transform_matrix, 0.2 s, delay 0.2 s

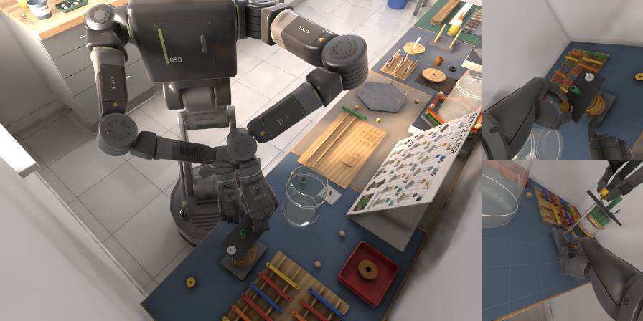R 437 108 10, 20 3 -98, 97 14 20, 0, tips 32 78 95, 29 110 121, 6 40 64, -10 37 59, -22 37 54. L 516 147 171, 0 0 -100, -94 -34 0, 18, tips 17 -31 124, 24 -64 125, 6 -63 124, -9 -40 59, -21 -40 54. Base. Camera 865 92 893, -61 4 -79, 9 100 -2
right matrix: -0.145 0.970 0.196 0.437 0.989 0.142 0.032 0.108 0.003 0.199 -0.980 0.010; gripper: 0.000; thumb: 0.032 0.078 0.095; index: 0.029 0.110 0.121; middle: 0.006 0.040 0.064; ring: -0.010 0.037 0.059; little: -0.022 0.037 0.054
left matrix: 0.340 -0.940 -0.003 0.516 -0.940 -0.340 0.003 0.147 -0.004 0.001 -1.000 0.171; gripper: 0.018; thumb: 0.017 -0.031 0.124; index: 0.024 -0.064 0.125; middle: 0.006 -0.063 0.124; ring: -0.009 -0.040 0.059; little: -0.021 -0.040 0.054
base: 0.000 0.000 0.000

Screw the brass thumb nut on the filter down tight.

right matrix: -0.143 0.975 0.173 0.435 0.990 0.141 0.022 0.106 -0.003 0.174 -0.985 0.005; thumb: 0.032 0.078 0.094; index: 0.028 0.102 0.124; middle: 0.005 0.040 0.065; ring: -0.010 0.038 0.059; little: -0.022 0.038 0.055
left matrix: -0.425 -0.905 -0.003 0.515 -0.905 0.425 -0.004 0.148 0.004 0.001 -1.000 0.170; gripper: 0.003; thumb: 0.016 -0.044 0.120; index: 0.023 -0.056 0.123; middle: 0.006 -0.057 0.122; ring: -0.010 -0.042 0.057; little: -0.021 -0.041 0.051
